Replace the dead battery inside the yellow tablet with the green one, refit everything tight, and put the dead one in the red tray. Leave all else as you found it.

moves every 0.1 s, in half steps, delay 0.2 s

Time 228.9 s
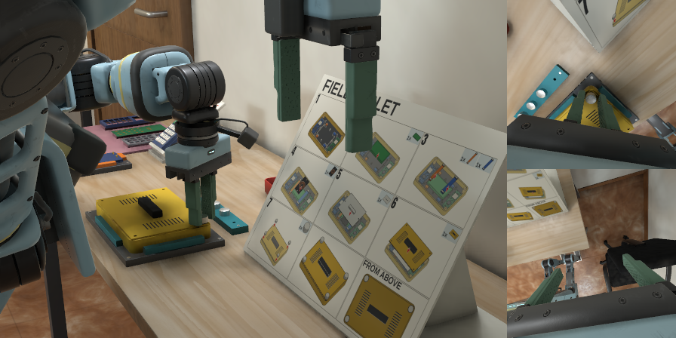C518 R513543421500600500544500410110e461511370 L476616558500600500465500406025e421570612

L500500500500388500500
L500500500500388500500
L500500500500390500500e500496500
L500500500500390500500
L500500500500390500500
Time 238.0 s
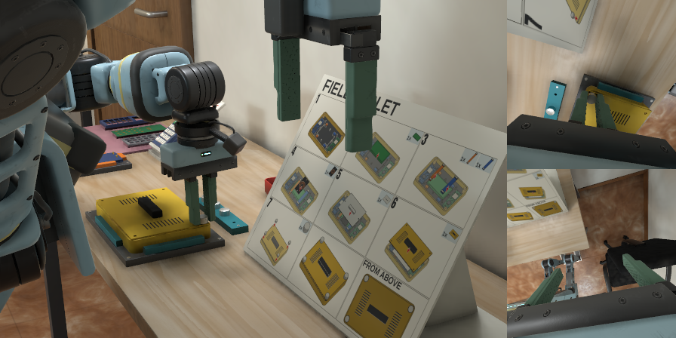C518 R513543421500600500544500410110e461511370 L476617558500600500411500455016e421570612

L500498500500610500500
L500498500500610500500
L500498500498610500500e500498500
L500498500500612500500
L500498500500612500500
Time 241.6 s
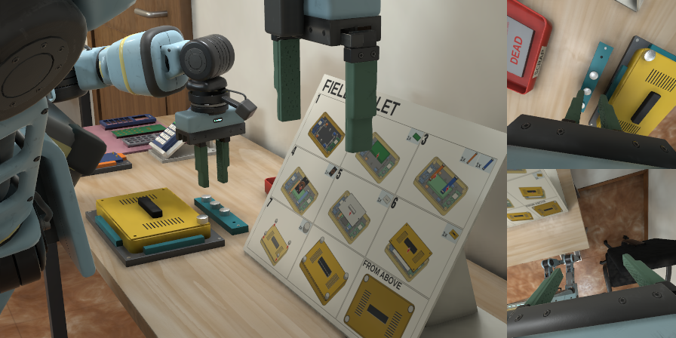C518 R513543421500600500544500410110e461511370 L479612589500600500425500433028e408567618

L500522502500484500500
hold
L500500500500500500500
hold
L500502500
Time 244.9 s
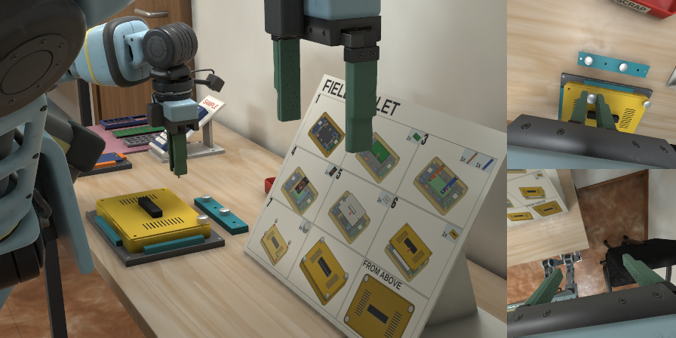C518 R513543421500600500544500410110e461511370 L462606590501600500550500413016e394565621

L426500493500392500500
L426500493500394500500
L426502493500394500500
L433504494500394500500
L441510496500398500500
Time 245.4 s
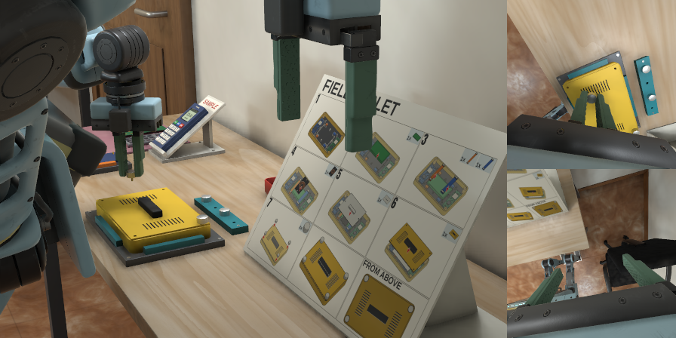C518 R513543421500600500544500410110e461511370 L442606588500600500600500494016e376565622

L460518497500420500500
L479522497500446500500
L491516498500472500500
hold
hold
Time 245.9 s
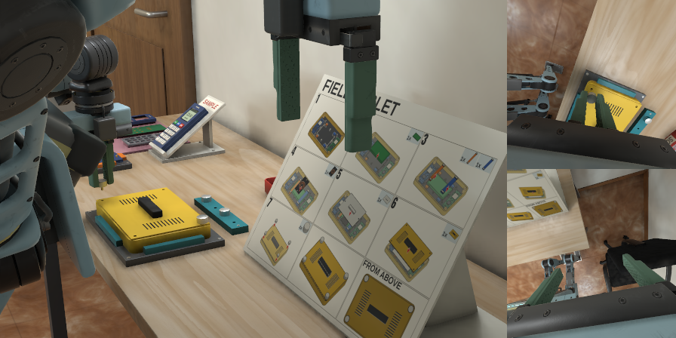C518 R513543421500600500544500410110e461511370 L431610587500600500579500561016e362567620

hold
L500502502
L501504504
L501506504
L500508502
L500510500
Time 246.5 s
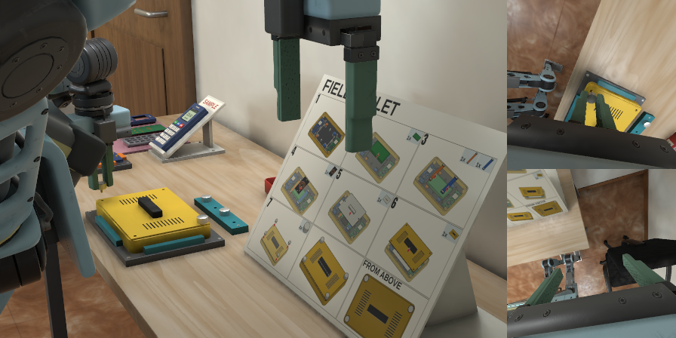C518 R513543421500600500544500410110e461511370 L431611588500600500578500562016e361567620

L500512500
L500512500
L500510500
L500510500
L500510500
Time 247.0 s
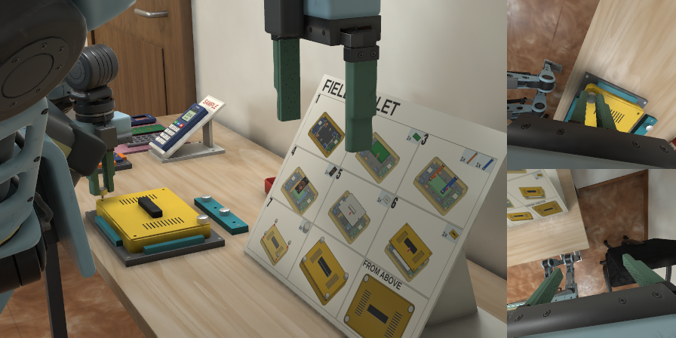C518 R513543421500600500544500410110e461511370 L431614588500600500578500562016e361568620

L500510500
L500510500
L500508500
hold
hold
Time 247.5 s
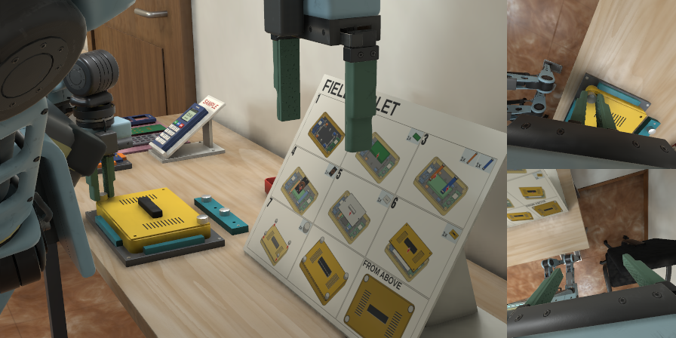C518 R513543421500600500544500410110e461511370 L431616588500600500578500562016e360568620

L500508500498546500500
L500508500498592500500
L500506500498612500500e502496501
L500506500500614502500
L500506500500614500500
L500506500498616500500
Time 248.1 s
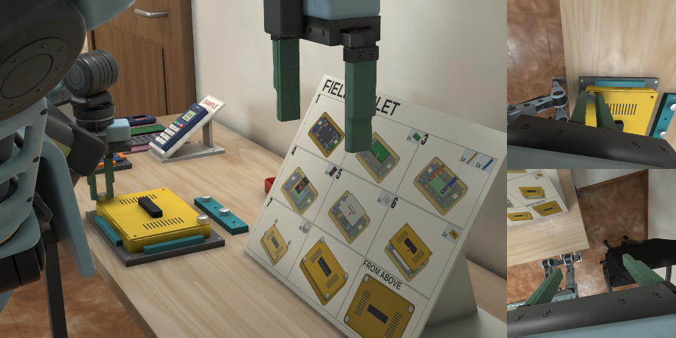C518 R513543421500600500544500410110e461511370 L431616588500600500599500514016e360568620

L500506500499616502500
L500506500500614502500
L500506500500614502500
L500506500499614502500e502498501
L500506500499614502500
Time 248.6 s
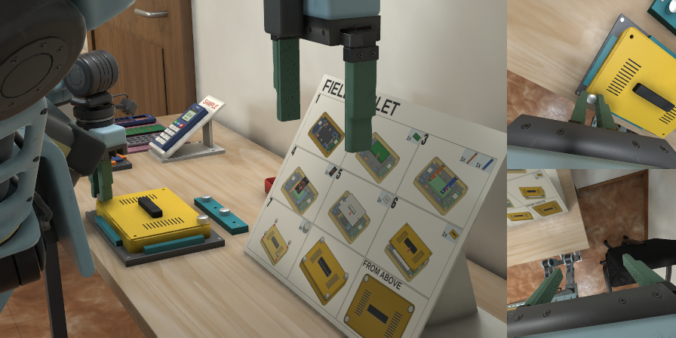C518 R513543421500600500544500410110e461511370 L431616588500600500561500421016e360569620

L500506500500614500500
L500506500500614500500
L500506500500616500500
L500506500500616500500
L500506500500614500500
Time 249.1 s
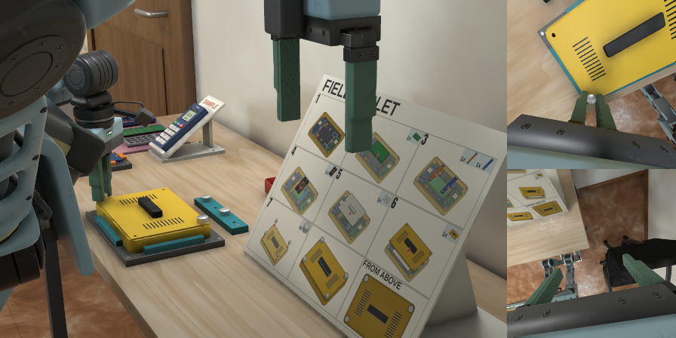C518 R513543421500600500544500410110e461511370 L431616588500600500453500412016e360569620

Re500502500 L500506500500614502500e502494500
L500506500500614502500
L500506500498614500500
L500506500498614500500
L500506500499614502500
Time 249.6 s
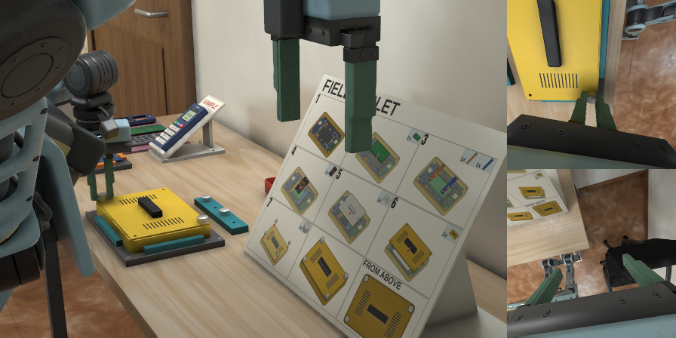C518 R513543421500600500544500410110e461511370 L431616588500600501401500486016e360568620

L500506500500616502500
L500506500500616500500
L500506500498614500500
L500504500499614502500
L500502500500606502510
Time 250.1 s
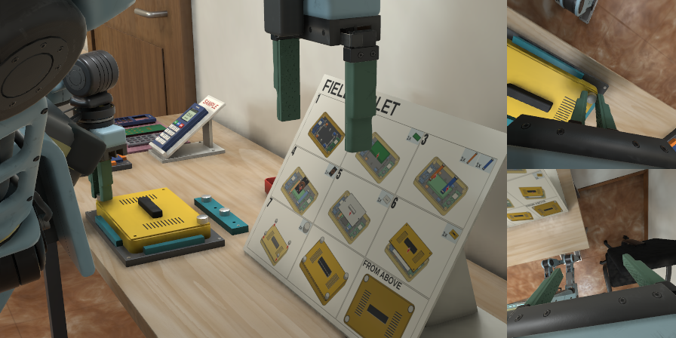C518 R513543421500600500544500410110e461511370 L431616588501600500439500579016e360568620

L500502500500568500509
L502500500500526500500
hold
L500500500500492500500
L500500500500454500500
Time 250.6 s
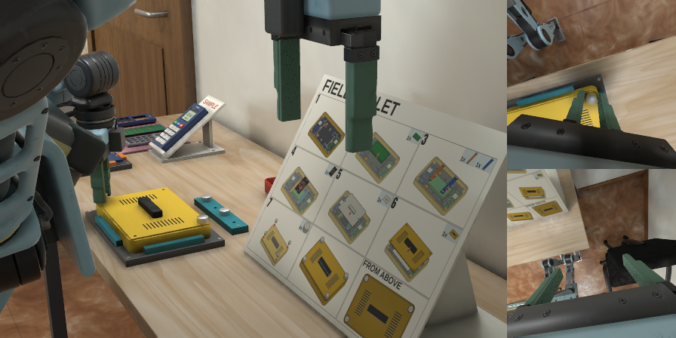C518 R513543421500600500544500410110e461511370 L431617588500600500506500600025e361569620

Re498500500 L500500500500414500500e498492500
L500500500500394500500
L500500502502390500500
L498502500500390500500
L500500500500390500500
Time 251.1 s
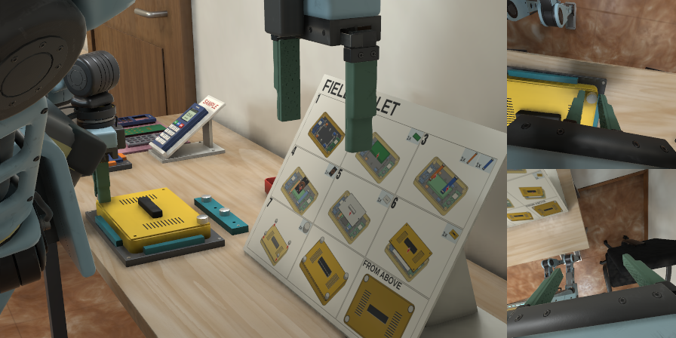C518 R513543421500600500544500410110e460511370 L431616588500600500455500589025e360568620

L500498500502390500500
L500500500502390500500
L500500500500390500500
L500500500500390500500
L500500500500388500500
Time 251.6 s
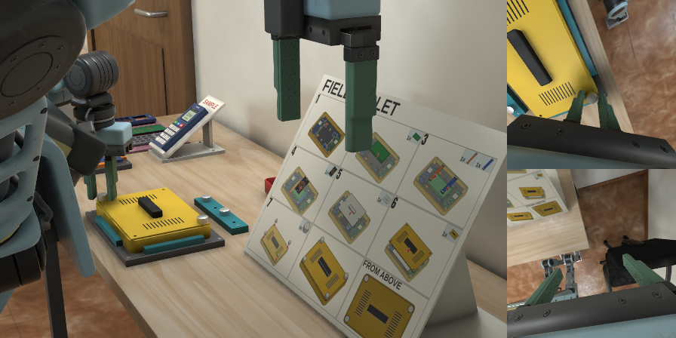C518 R513543421500600500544500410110e460511370 L431616588500600500400500508025e360568620

L500500500500390500500e500496502
L500500500500390500500
L500500500500390500500
L500502500500388500500
L500500500500390500500
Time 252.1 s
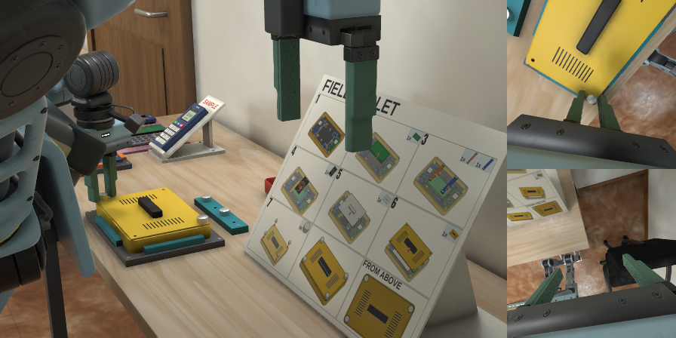C518 R513543421500600500544500410110e460511370 L431616588500600500441500420025e360568620

L500500500500390500500
L500500500500390500500
L500500500502390500500e502494501
L500500500502390500500
L500500500500388500500
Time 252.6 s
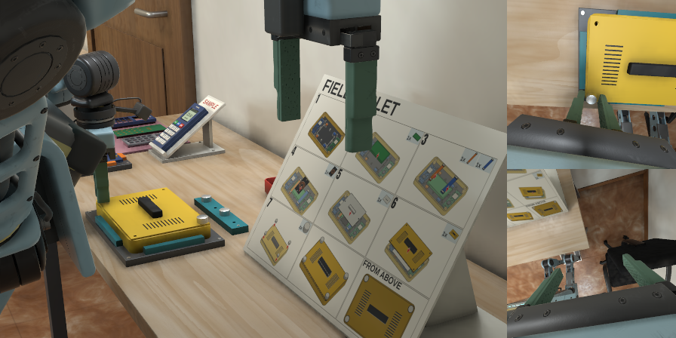C518 R513543421500600500544500410110e460511370 L431617588500600500538500407025e360569620

L500500500500388500500
L500500500500390500500
L500500500500390500500
L500500500500390500500
L500500500502398500484
